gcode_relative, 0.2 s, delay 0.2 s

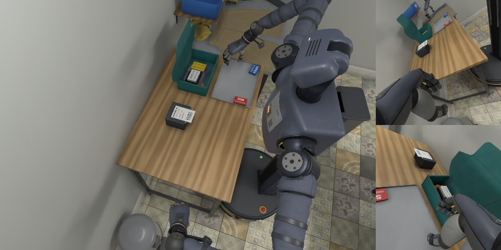R 243 -498 132, 2 5 -100, 91 41 4, 56, tips 15 12 124, 21 83 126, 4 83 125, -13 83 122, -28 85 109. L 427 383 165, 1 0 -100, -3 100 0, 38, tips 15 -20 125, 21 -73 125, 4 -73 126, -13 -73 121, -28 -76 109. Base. Camera 386 500 1217, 6 -46 -89, -99 -11 -1

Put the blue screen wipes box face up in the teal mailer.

T1 G91 G1 X-23.3 Y-6.7 Z-8.1 A0.5 B0.2 C-7.9 S55.5
T2 G91 G1 X0.0 Y0.0 Z0.0 A0.0 B0.0 C0.0 S38.2
